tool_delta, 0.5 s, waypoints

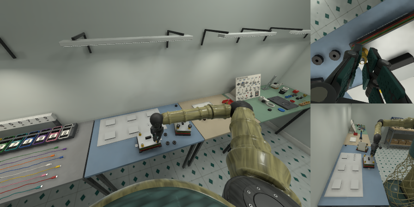R 16 717 444, 3 100 5, -88 0 47, 13. Base. Camera 829, 0 64 77, 100 0 0

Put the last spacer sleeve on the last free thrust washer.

R501502502500500500487 B500500500
